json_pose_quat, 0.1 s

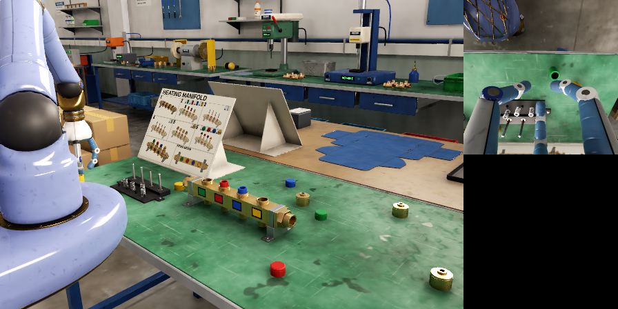R 334 419 100, 0 -1 -100, 50 86 -1, 38, tips 0 -27 146, 23 13 146, -24 13 146. Base. Camera -203 -758 506, 68 67 -30, 69 -72 -3
{"arm": {"position": [0.334, 0.419, 0.100], "rotation": [0.001, -0.261, -0.965, 0.003], "gripper": 0.038, "thumb": [0.000, -0.027, 0.146], "index": [0.023, 0.013, 0.146], "middle": [-0.024, 0.013, 0.146]}, "base": [0.000, 0.000, 0.000]}

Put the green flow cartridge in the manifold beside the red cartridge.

{"arm": {"position": [0.323, 0.442, 0.084], "rotation": [0.001, -0.261, -0.965, -0.001], "thumb": [0.000, -0.026, 0.146]}}
